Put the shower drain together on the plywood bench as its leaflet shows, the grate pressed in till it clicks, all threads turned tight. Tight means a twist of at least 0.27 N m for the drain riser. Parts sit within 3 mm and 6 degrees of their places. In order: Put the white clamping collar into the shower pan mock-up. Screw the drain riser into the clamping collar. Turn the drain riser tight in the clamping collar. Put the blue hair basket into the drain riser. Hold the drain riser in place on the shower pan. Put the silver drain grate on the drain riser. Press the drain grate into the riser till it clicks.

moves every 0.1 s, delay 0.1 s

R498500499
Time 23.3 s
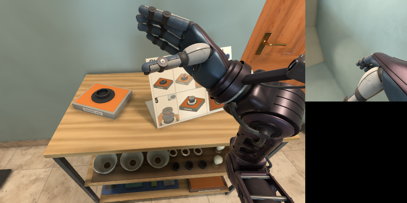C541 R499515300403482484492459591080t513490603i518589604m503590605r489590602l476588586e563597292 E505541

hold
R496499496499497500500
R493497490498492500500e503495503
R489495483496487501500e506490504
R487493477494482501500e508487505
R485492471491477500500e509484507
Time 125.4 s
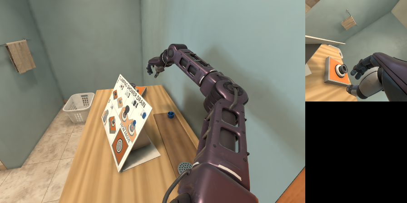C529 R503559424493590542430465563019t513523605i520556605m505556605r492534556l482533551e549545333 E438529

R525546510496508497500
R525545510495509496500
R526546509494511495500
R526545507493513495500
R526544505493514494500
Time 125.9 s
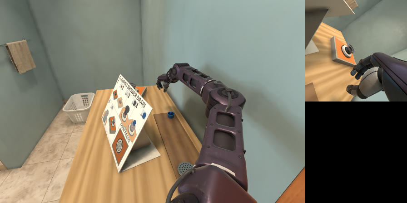C529 R517582429504594534440475576019t513523605i520556605m505556605r492534556l482533551e550550334 E438529

R524542503492515493500
R521540502492515493500
R517535500494514494500
R513529499495512494500
R508518498
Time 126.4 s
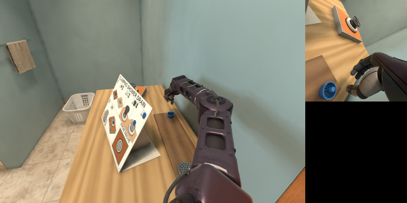C529 R528602430520596520458490590019t513523605i520556605m505556605r492534556l482533551e546557336 E438529

R502507498499503498500
hold
hold
hold
R499499498
R499501498
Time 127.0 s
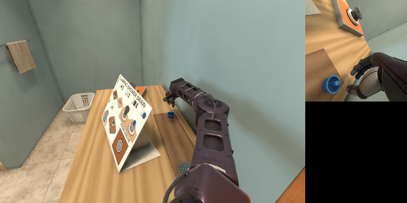C529 R530605430524596517462493592019t513523605i520556605m505556605r492534556l482533551e544560337 E438529

R499508498
R499517498
R500522498
R500523499
R499522499
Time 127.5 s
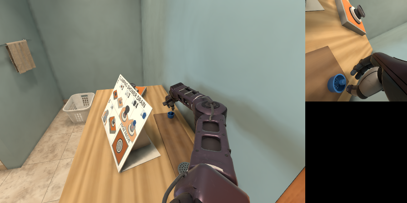C529 R530612430524596517462493592019t513523605i520556605m505556605r492534556l482533551e544562337 E438529

R499521498
R499513498
hold
hold
hold
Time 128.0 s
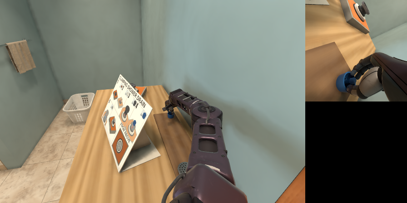C529 R529619431524596517462493592019t512524604i520556605m505556605r492534556l482533551e542566338 E438529

Rt501505500i500495500m500496500
hold
Rt501505500i500494500m500495500
Rt500505500i500494500m500495500
Rt500504500i500494500m500495500
Rt500505500i499494500m500495500
